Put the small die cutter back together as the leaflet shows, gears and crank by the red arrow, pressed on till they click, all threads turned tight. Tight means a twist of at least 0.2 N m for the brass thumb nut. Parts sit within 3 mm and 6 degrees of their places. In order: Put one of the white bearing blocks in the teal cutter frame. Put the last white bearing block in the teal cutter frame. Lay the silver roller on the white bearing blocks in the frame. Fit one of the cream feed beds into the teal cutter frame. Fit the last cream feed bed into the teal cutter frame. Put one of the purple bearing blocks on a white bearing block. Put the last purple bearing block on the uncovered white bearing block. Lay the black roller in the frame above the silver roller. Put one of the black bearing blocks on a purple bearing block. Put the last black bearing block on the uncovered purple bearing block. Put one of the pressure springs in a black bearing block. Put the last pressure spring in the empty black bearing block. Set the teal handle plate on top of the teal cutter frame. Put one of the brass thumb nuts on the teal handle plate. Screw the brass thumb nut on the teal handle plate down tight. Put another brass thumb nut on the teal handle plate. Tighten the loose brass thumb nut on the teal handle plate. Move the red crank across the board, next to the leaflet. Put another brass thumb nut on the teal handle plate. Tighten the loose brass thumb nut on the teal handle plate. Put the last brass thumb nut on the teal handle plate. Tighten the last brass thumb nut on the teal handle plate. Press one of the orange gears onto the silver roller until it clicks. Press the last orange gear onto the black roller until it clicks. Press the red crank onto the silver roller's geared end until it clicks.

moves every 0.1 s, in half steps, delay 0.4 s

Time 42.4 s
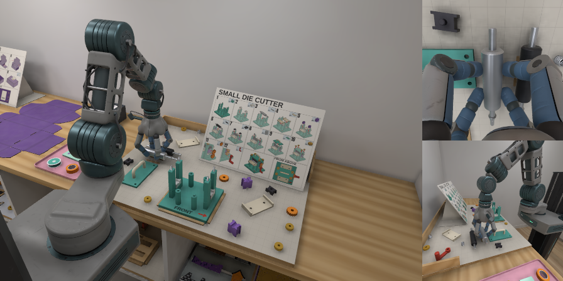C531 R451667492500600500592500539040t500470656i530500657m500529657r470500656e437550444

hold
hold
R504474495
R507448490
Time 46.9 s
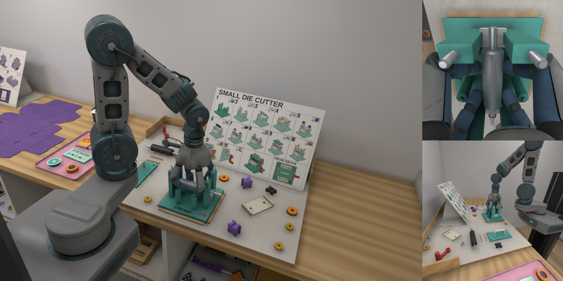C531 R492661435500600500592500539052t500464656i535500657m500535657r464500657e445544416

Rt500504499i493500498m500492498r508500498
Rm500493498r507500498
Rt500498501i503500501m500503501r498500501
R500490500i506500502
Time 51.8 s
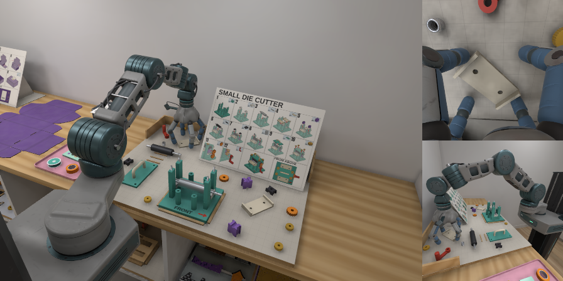C531 R480673527502600495593500537094t500444658i561500657m500557657r444500658e452579470

Rt500518497i474500496m500474495r523500495
Rt500518497i475500496m500473495r522500495
R502500499i485500497m500475495r513500497
R502492499t500513498i501500501m500481497r499500501
R502484499t500510499i509500502m500485498r490500503
R500468500t500508500i512500503m500488499r488500503
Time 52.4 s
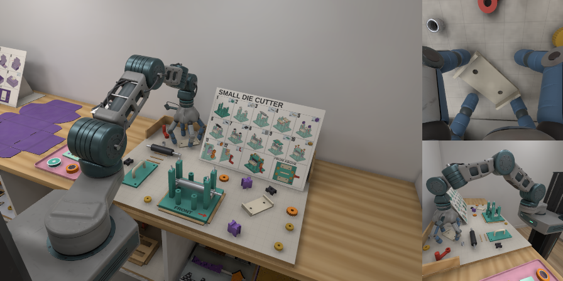C531 R480673527502600495593500536091t500446657i549500657m500555657r458500656e452580470

R500460500t500506500i511500502m500490499r489500502
R500460500t500505500i509500502m500492500r492500502
R500468500i507500501m500493500r494500501
R500482500t500504500i505500500r495500501
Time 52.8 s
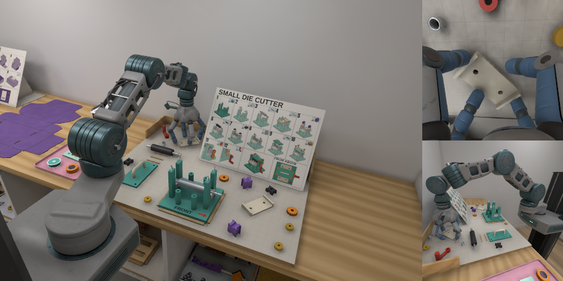C531 R481672527502600495593500536091t500446657i539500655m500555657r466500654e452579470

Rm500494500
R500500500i503500500
Rt500505499i499500500m500492499r501500500
Rt500506499i497500499m500488498r503500499
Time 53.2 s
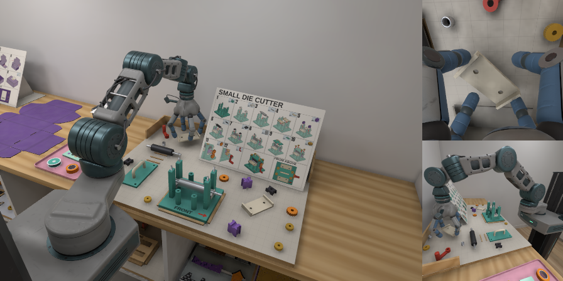C531 R480665527502600495593500536092t500445658i550500657m500556658r455500657e451576468

R500488493500504500500t500507499i495500499m500487498r504500499
R500468483500508500500i497500500m500489499
R502440469500514500500t500506499i499500500m500491499r501500500
R503414453499522498500i502500500m500492499r498500500e479448461
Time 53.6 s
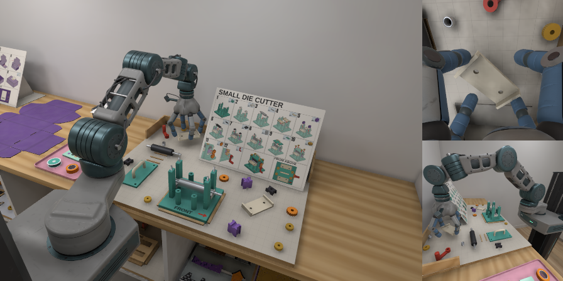C531 R480663527502600495593500536092t500446658i554500657m500557658r452500657e451576468

R502402437497526500500t500505500i503500501m500493500r497500501
R500404421498530501500t500504500i504500501m500493500r496500501
R506420405497532502500m500494500
R507442389496532501500i501500500m500493499
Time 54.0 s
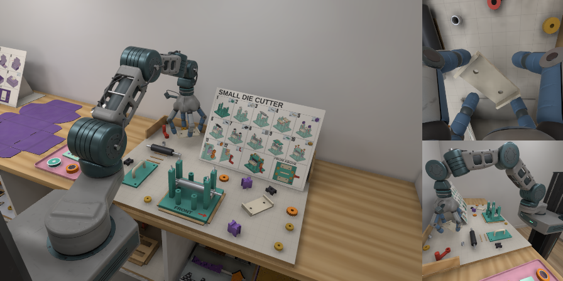C531 R480659525502600495594500533091t500446657i550500657m500556658r455500656e450571465

R504466379496530501500t500505500i498500500m500491499r501500500
R504484372496528501500t500506499i496500499m500488498r504500499
R513494370496528501500t500507499i496500499
R523500373496530501500m500489499
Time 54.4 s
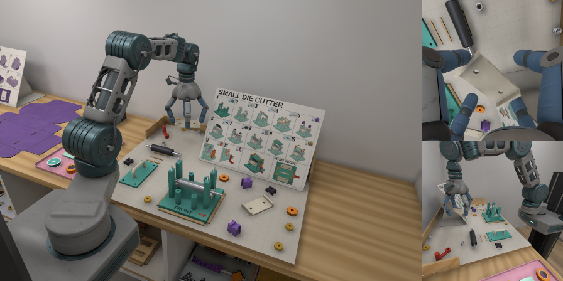C531 R481638508500600494599500511092t500446658i554500658m500557658r452500657e445558451

R535500377496530501500t500506499i501500500m500491499r499500500
R550500381496528501500t500505499i502500500m500493499r498500500
R555504392496526501500t500504500i503500501r497500501
R551514407497522500500i503500501m500494500r497500501
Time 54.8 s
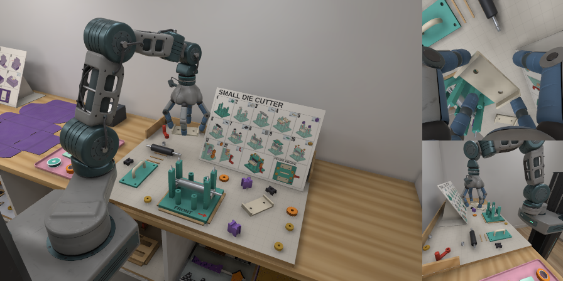C531 R483634482499600493599500490091t500445658i551500657m500556658r454500657e439548434

R537530434497516500500
R517550466t500506500i499500500m500491500r501500500
R506562491t500506499i497500499m500489499r503500499
R500566500
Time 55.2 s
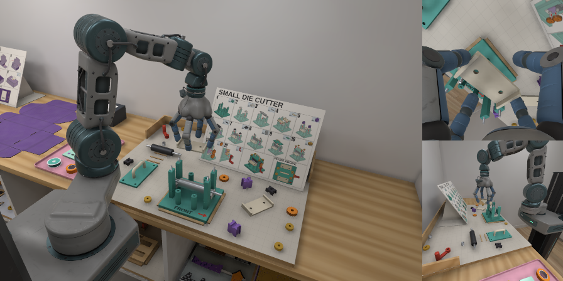C531 R492634458497600492595500470092t500446657i552500657m500556658r453500657e438545424

R498556501m500490499r501500500
R500542500t500505500i501500500m500492499r499500500
R500524500t500504500i502500500m500493499r498500500
R499510498i503500500r497500500
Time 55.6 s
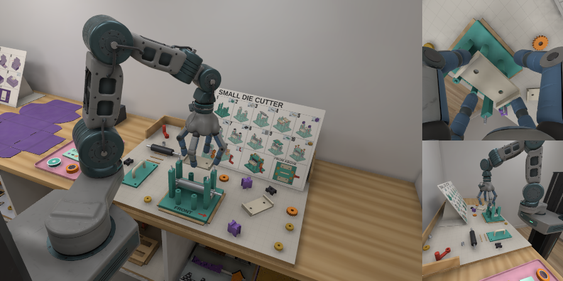C531 R497643449496600491593500463092t500446658i553500657m500556658r453500657e443545424

Rm500494499
Ri500500501m500492499r501500500
Rt500507499i497500500m500488499r504500500
R500500500t500508499i495500500m500486499r505500500
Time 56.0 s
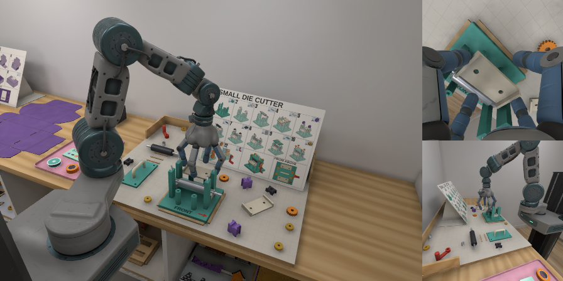C531 R497652449497600491593500463092t500446658i552500657m500556658r453500657e447547426

R501504502497502502500m500488499
R501508502493502505500t500506499i499500500m500490499r501500500
R501510502t500505499i502500500m500491499r498500500
R500510500i504500500m500493499r496500500
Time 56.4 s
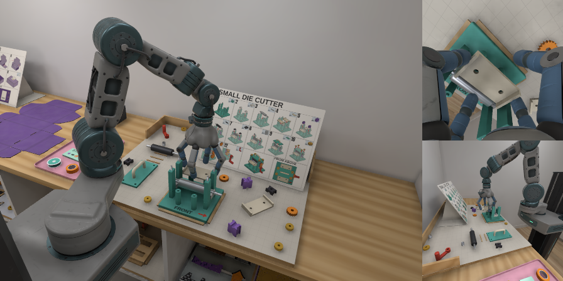C531 R497653449497600491593500463091t500446658i552500657m500556658r454500657e447547426

R499506498t500504500r496500500
Ri503500500m500494499r497500500
hold
Rt500506499i498500500m500489499r502500500
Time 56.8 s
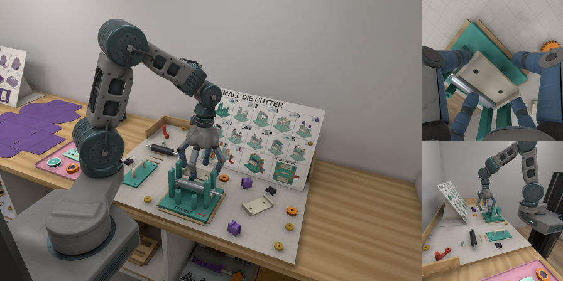C531 R497654449495599488593501462092t500446657i550500657m500556658r455500657e449548428

Rt500507499i496500500m500487499r504500500
R500502500t500508499i495500499r505500499
R500504500t500507500i497500500m500488499r503500500
Rt500503500i501500500m500494500r499500500
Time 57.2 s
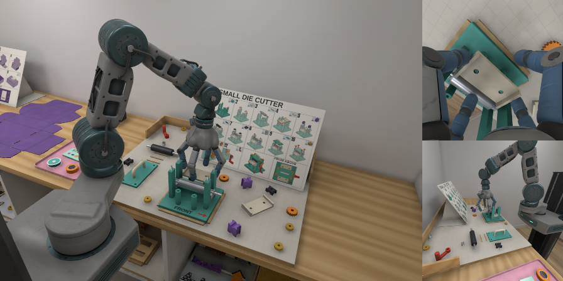C531 R497655449495599488593500462092t500445658i554500657m500557657r452500657e449548428

Rt500500499m500500499
R500500500t500498500i505500500m500502500r495500500
Rt500496500i506500500m500504500r494500500
Rt500491500i511500500m500509500r484500500
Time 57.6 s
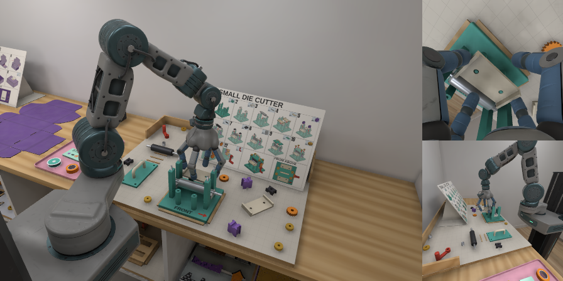C531 R497655449495599488593500462091t500446658i549500657m500556658r456500656e450548428

Rt500493500m500508500r486500501
Rt500497500i506500501m500502500
hold
Rr498500500
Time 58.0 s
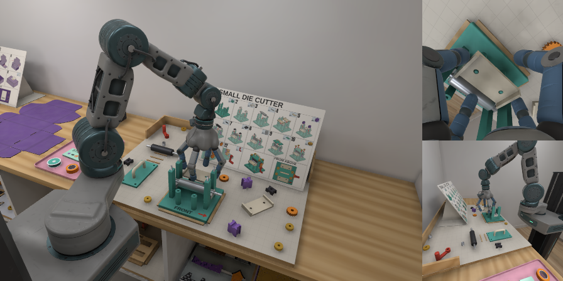C531 R497656449495599488593500462098t500442658i554500657m500559658r451500657e450548428

hold
hold
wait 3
R500480500
R500458500
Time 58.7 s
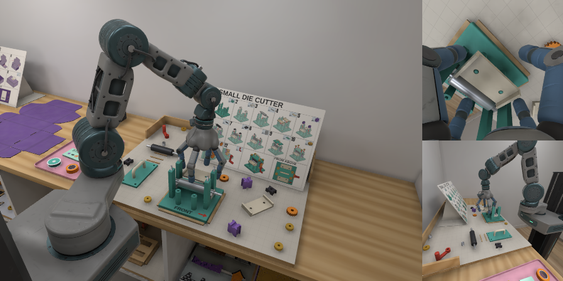C531 R497656449495599488593500462107t500438658i562500658m500563658r438500657e450548428

R500430500
R505416497500498500500t500499500i501500500m500501500r499500500
R532424487501488502500
R565448473504478502500
R595476461506470505500
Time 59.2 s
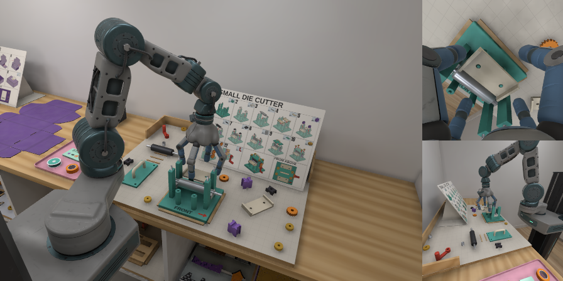C531 R497650449495599488593500463107t500438658i562500658m500563658r438500657e448547427

R610492454508464504500e577512494
R616500452508462501500
R613502451510460500500
R614504450510460500500
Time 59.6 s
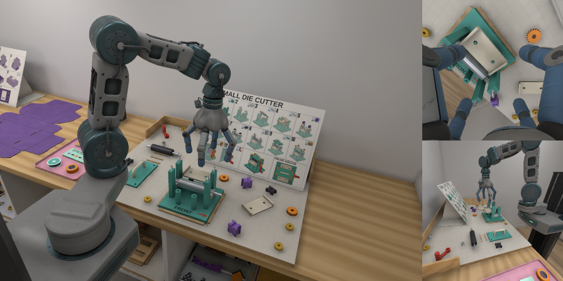C531 R505636446496599490596501473108t500437658i563500658m500564658r437500657e446545423

R611514453510458500500
R593546461510454497500
R570580470512452496500
R538602485510456497500
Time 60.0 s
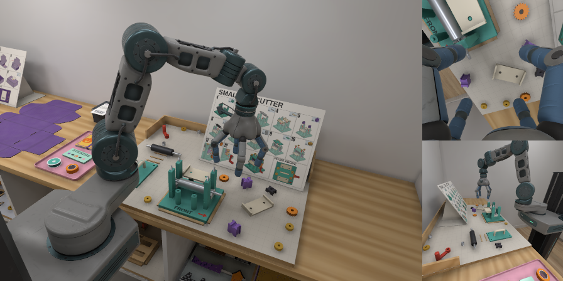C531 R529636436495600495600505501108t500437658i563500658m500564658r437500657e463548421

R514606495510462497500
R498586501508472497500
R496558501505482497500
R497530502
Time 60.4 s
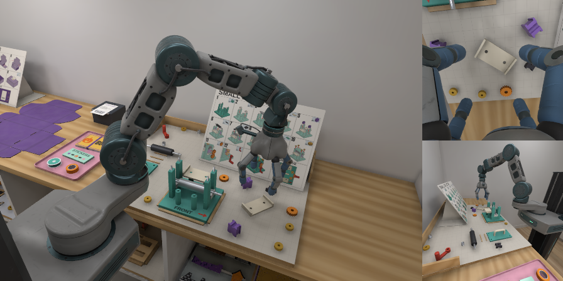C531 R547647428496600501594503534108t500437658i563500658m500564658r437500657e482553416

hold
hold
R500500500500500500500
hold
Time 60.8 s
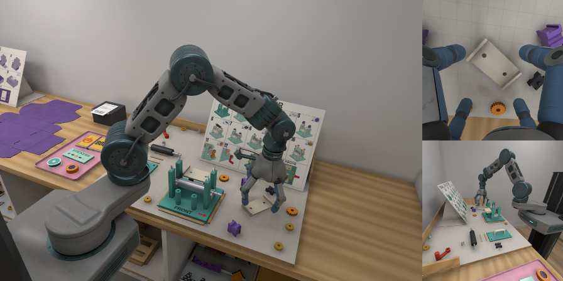C531 R547663428496600505586500551108t500437658i563500658m500564658r437500657e490558415

R500510500
R499526498
R500536497
R502534499
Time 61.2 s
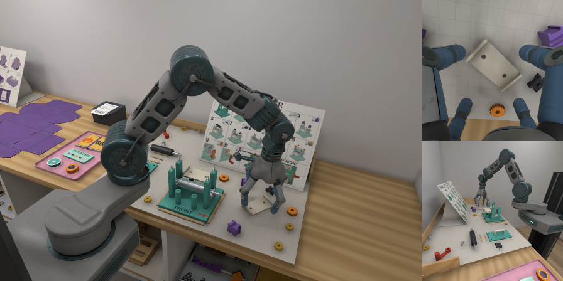C531 R547664429497600505586500551108t500437658i563500658m500564658r437500657e490558415

R500528500
R500522500
R500516500
R500508500
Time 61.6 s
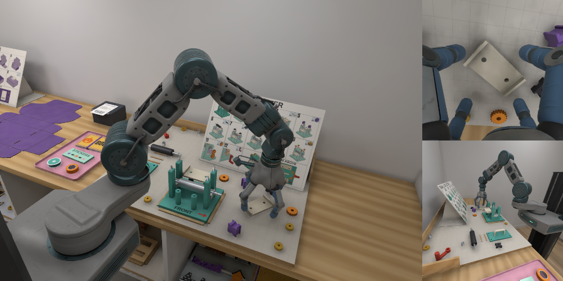C531 R547669428496600505586500551108t500437658i563500658m500564658r437500657e493560415

hold
Rr499500500
Rt500510500i490500500m500489500r505500500
hold
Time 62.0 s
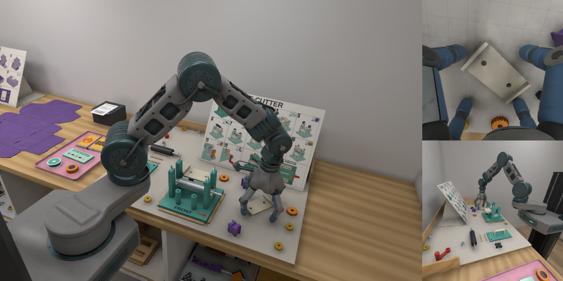C531 R548673428497600505586500551108t500437658i563500658m500564658r438500657e495562415

Rt500505500i496500500m500495500r506500501
Ri497500500
hold
Rt500501500i499500500m500499500r501500500
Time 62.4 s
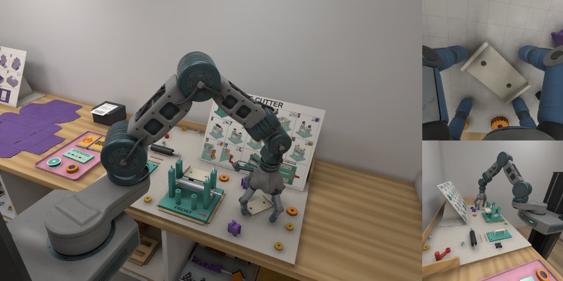C531 R548673428497600504586500551099t500442658i559500658m500559658r438500657e495562416

Rt500507499i490500498m500489499r511500499
Rt500514498i480500496m500479497r521500498
Rt500518497i474500494m500472494r529500496
Ri483500496m500474495r521500497
R498498501t500515498i494500499m500478496r509500499
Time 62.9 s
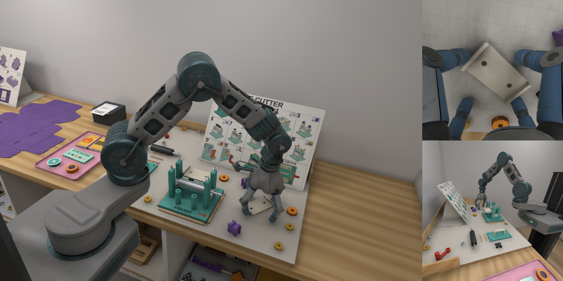C531 R548673428498600504586500551095t500444658i554500658m500557658r439500658e495562416

R498490501t500512498i506500502m500483497r495500501
R500476500t500509499i510500503m500487498r490500502
R500462500t500507500i511500503m500489499r489500502
R500458500t500506500i510500502m500491499r490500501
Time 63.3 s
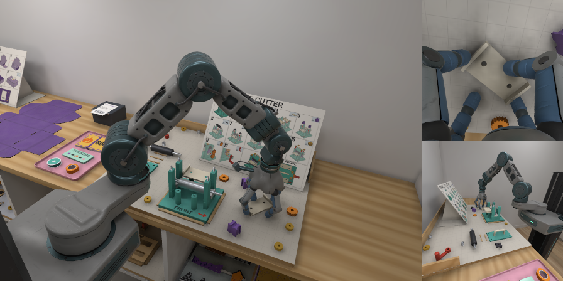C531 R548673428497600505586500551090t500446657i531500653m500555657r462500655e495562416

R500464500t500505500i508500502m500492500r492500501
R500476500i506500501m500493500r494500501
Rt500504500m500494500r496500501
R500496500i503500500r497500500
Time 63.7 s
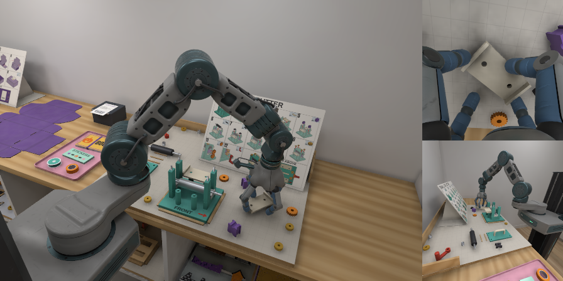C531 R547669428497600505586500551091t500446657i539500656m500556657r455500656e493560415

Rm500494499
Ri501500500m500493499r499500500
R500498500t500506499i497500500m500490499r503500500
R494480499500506500500t500507499i495500500m500488499r505500500
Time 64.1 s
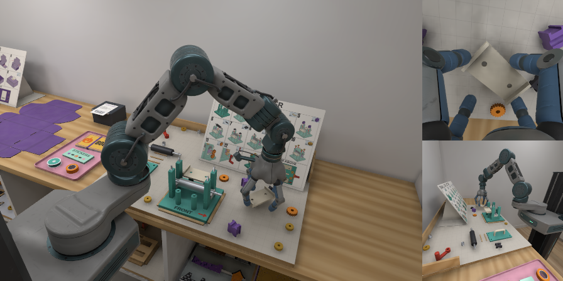C531 R547664428497600505586500551092t500446658i547500657m500557658r448500657e490558415

R489454498500514500500
R479422498502522499500t500506499i499500499m500490499r501500499
R473400497502530499500t500505499i502500500m500492499r498500500
R468388496500534500500t500504499i503500500m500493499r497500500
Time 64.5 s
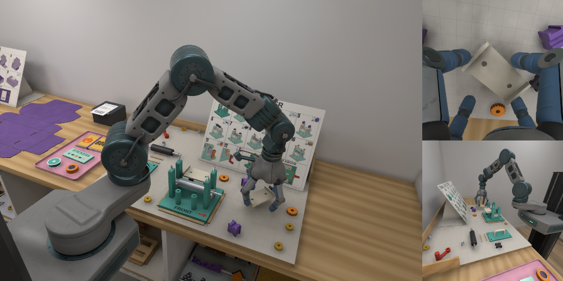C531 R547663428497600505586500551092t500446658i548500657m500556658r446500657e490558415

R460388496501536502500t500504500i503500501r497500501
R438406493501540502500i503500500m500494499r497500500
R411430490501542502500t500503500m500494500
R391460489501540502500t500504500i501500500m500493500r499500500
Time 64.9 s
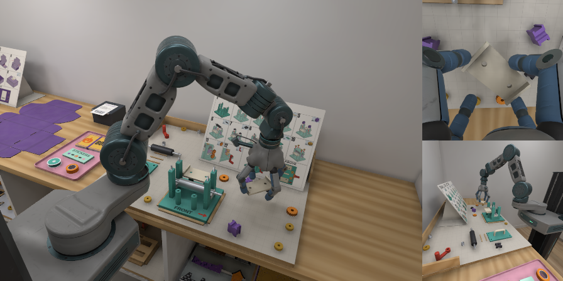C531 R544649428499600506593499537092t500446657i545500657m500556658r449500657e481552413

R380486487502538503500t500506500i498500500m500490500r502500500
R375498486502536503500t500507499i495500499m500488498r505500499
R375502486501536502500t500508499i495500499m500487498r506500499
R376510488501536502500t500507499i497500500m500489499r503500500
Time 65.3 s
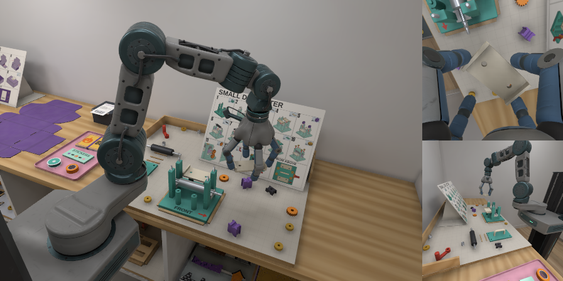C531 R531629426501600507599498510092t500446658i548500657m500557657r446500657e462545412

R384524489502534503500t500506499i501500500m500491499r499500500e386512520
R410542491502528503500t500505500i503500501m500493500r497500501e420508518
R438556493500520503500t500504499i504500500r496500500e458500510
R470562497500512503500m500494500e495492503
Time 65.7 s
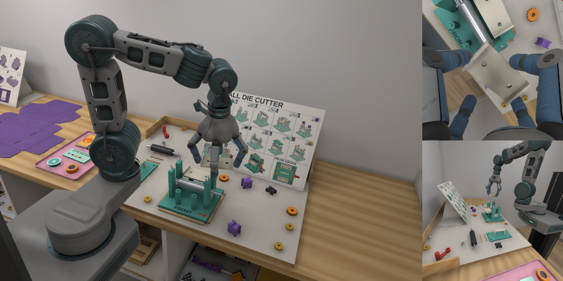C531 R506627424503600509599498483091t500446658i545500656m500556658r450500657e435544413

R487564499i503500500r497500500e523488501
R497564500t500504500i501500500m500493499e535488497
R500560500t500505500i498500500m500490499r502500500
R502546499t500506500i496500500m500488499r504500500
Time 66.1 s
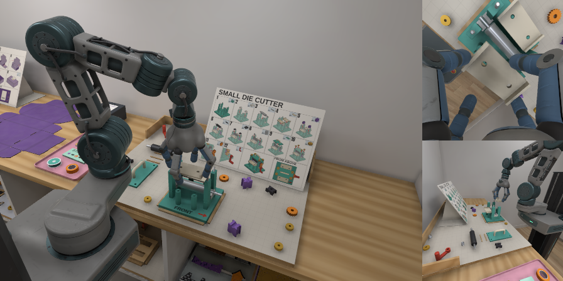C531 R487635422504599510593499464092t500446658i546500657m500557658r448500657e417546416

R500532500t500508499i495500499m500487498r505500499
R498514501t500507499i497500500m500489499r503500500
R500504500t500506499i501500500m500491499r499500500
Rt500505499m500492499
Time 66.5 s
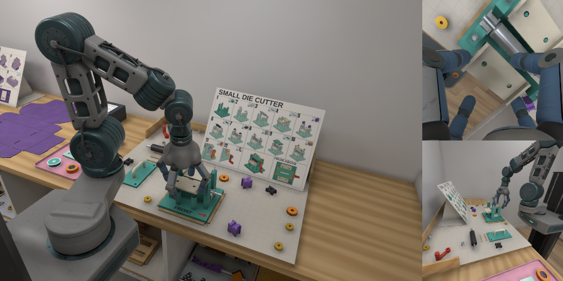C531 R486649422503599510592501462092t500446658i548500657m500557658r446500657e424544416

Ri504500500m500493499r497500500
R500500500t500504500m500494499r497500500
R500502500502500499500t500503500i503500500r497500500
R500506500503500498500
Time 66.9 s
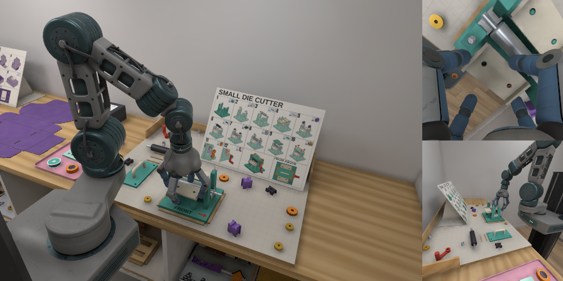C531 R486653422504599510592500462092t500446657i544500657m500556658r450500657e427543416

R500508500503500498500t500506499i498500500m500490499r502500500
R500510500t500508499i494500500m500487499r505500500
R499508498t500509499i493500499m500486498r507500499
Rt500507500i496500500m500488499r504500500
Rt500506499i501500500m500490499r499500500
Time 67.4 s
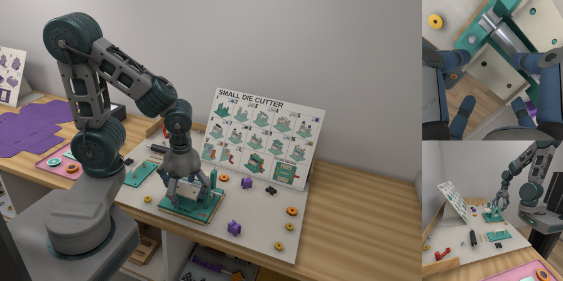C531 R486654422504599511592500462092t500445657i548500657m500557658r446500657e427543416

Rt500505500i504500501m500492500r496500501
Rt500504500i505500501r495500501
Ri504500501m500494500r496500501
R500502500i503500500r497500500
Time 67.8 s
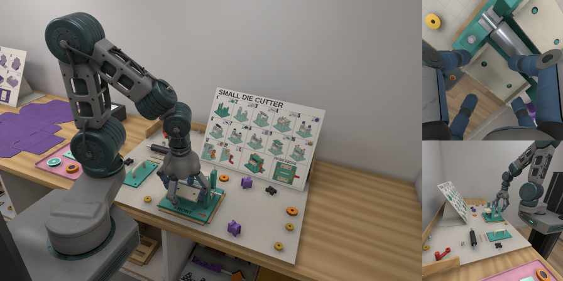C531 R486655422505599511592500462091t500446657i542500656m500556658r452500656e428543416

R500504500t500503500m500496500
R500504500t500501500i499500500m500498500r501500500
Rt500499500i499500500m500501500r501500500
Rt500497500i502500500m500503500r498500500
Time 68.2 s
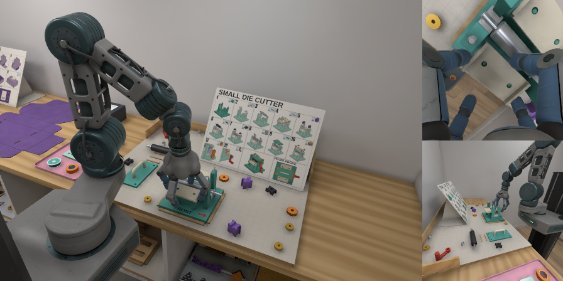C531 R485655422505599511592500462092t500446658i547500657m500557658r447500657e428543416

Rt500495500i505500500m500505500r495500500
Rt500491500i515500500m500509500r491500500
Rt500495499m500504499
Rm500501499
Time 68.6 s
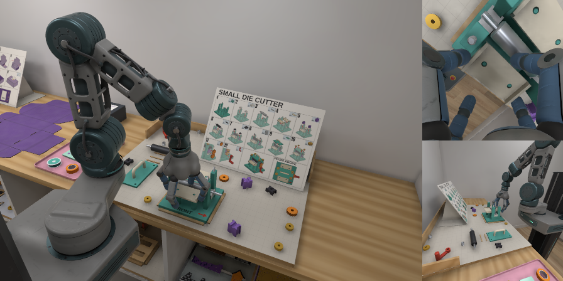C531 R485656422505599511592500462094t500445658i547500657m500558658r447500657e428543416

hold
Rm500499500
hold
hold
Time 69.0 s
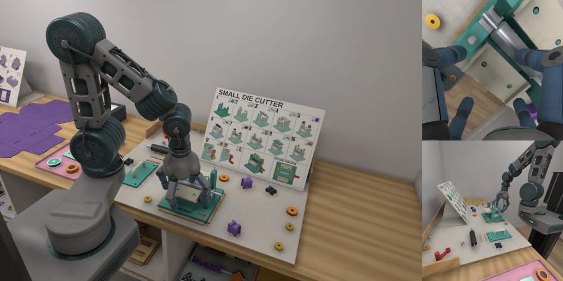C531 R485656422505599511592500462108t500437658i558500657m500564658r440500657e428543416

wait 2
R500478500
R500454500
R500424500e450500499
R505406504t500507500i494500500m500494500r506500500e453500497
R527404517500502503500t500513500i488500500m500488500r512500500
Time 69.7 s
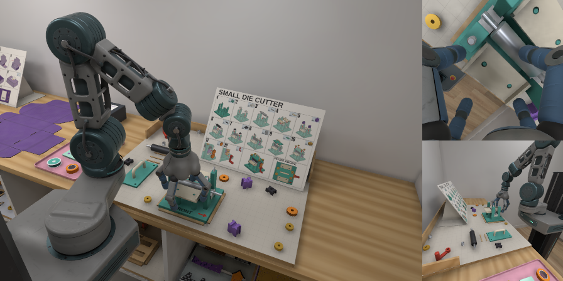C531 R485655422505599511592500462106t500438657i562500657m500563657r438500657e428543416

R560418536497504502500t500513500i488500500m500488500r512500500
R591450555495504503500t500512500i488500500m500488500r512500500
R604476566495504503500t500512500i488500500m500488500r512500500
R613494572497504502500t500511500i488500500m500488500r512500500
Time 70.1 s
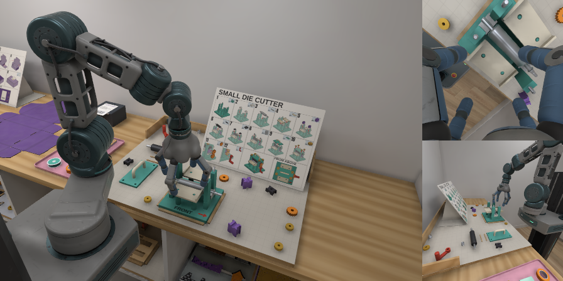C531 R486639422505599511592500462100t500441657i559500657m500560657r440500657e419543416

R616500572497504502500t500506500i489500500m500488500r511500500
R613506572497506502500t500506498i489500497m500488497r512500497
R609518570497506500500t500503500i497500500m500496500r504500500
R595552560497506500500t500507498i489500496m500488496r512500496
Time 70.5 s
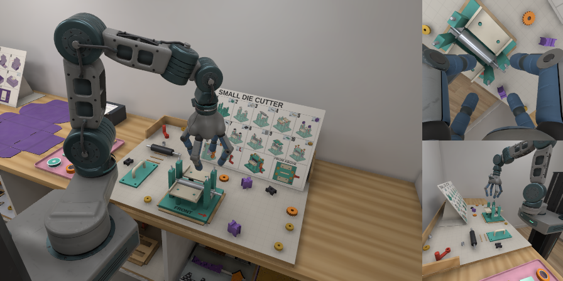C531 R504629434503600508591500459069t500458657i545500657m500545658r455500658e431544416

R575586547496504501500t500515495i477500491m500477491r523500491
R554610535496504501500t500501500i497500500m500496499r504500499
R540614525497504500500t500494503i509500504m500510504r490500504
R526592516499504498500m500515506
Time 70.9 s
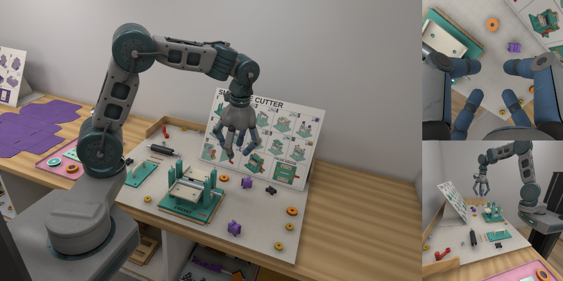C531 R527632448501600504589501455051t500465656i535500656m500535656r466500656e457549423

R517564510499502498500
R509534506499502498500
hold
hold
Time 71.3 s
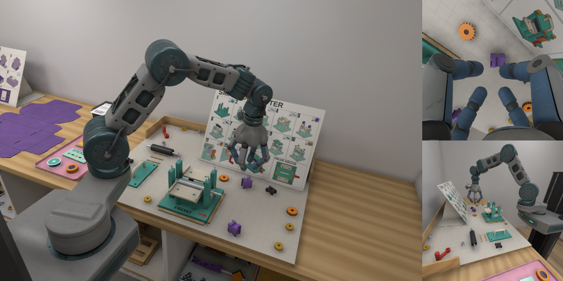C531 R537651454499600501588501453038t500469656i527500654m500526654r475500654e474559430

hold
hold
R500518500
R500534500t500501500m500499500r501500500
